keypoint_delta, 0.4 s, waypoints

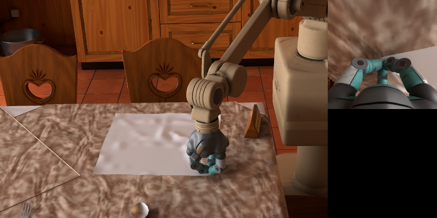R 77 822 1193, 3 100 -4, -63 5 77, 2, tips 0 -11 111, 9 5 111, -11 6 112. Camera 1603, -2 47 88, 100 5 0

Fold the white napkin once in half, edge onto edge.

R500485505496501504502501497t500508495i487493487m515492486
